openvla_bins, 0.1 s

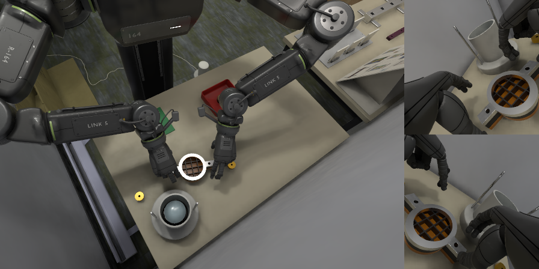R -91 105 673, 2 45 89, 41 81 -42, 32, tips 13 17 104, 20 62 105, 6 61 105, -8 34 56, -18 33 50. L 36 83 694, -20 49 85, -2 -87 49, 81, tips 12 10 103, 20 -90 104, 5 -90 105, -8 -34 55, -18 -33 50. Base. Camera 722, 10 -42 -90

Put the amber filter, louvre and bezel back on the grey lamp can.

128 128 128 128 128 128 103 128 128 128 128 128 128 128 128 128 128 128 128 128 128 128 128 129 129 128 128 128 255 128 128 128 128 128 128 128 128 128 128 128 128 128 128 128 128 128 128
